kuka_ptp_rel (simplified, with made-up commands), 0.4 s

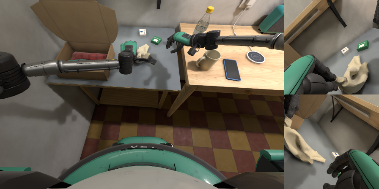R joints 97 42 -123 72 14 16 77, 655 -166 101, 28 28 -92, 65 65 39, 20, tips 15 30 125, 21 64 126, 4 64 125, -13 65 121, -28 67 109. L joints 76 33 -96 103 2 -69 94, 587 46 116, 44 0 -90, -90 0 -44, 0, tips 15 -42 126, 23 -52 126, 5 -47 126, -13 -47 122, -27 -49 110. Torso joints 232. Base. Head 0 55. Camera 128 0 543, 46 0 -89, 0 -100 0

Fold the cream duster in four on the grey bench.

R: PTP_REL {A1 0.08, A2 0.16, A3 0.01, A4 0.29, A5 -0.02, A6 -0.14, A7 -0.06}
R: GRIP(20.2)
L: PTP_REL {A1 0.28, A2 0.45, A3 0.10, A4 0.82, A5 -0.29, A6 0.04, A7 -0.23}
